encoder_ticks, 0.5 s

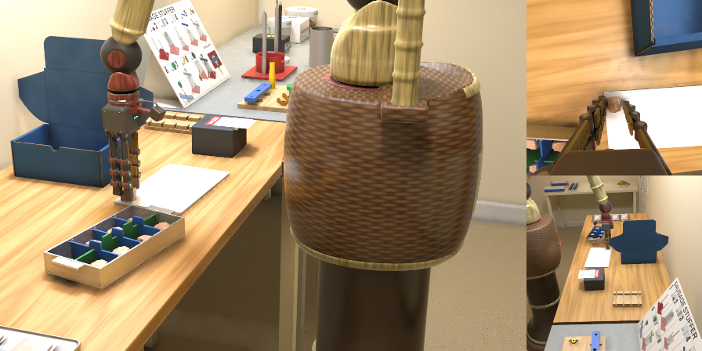R joints -2 28 44 90 -1 18 18, 533 18 45, 0 -1 -100, -26 -97 1, 35. Torso joints 409. Camera 51 1584 673, 11 -93 -35, -99 -13 1
2023,2369,2551,3067,2033,2253,2256,35,409

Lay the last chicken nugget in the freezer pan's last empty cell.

2022,2375,2536,3082,2028,2242,2261,23,409
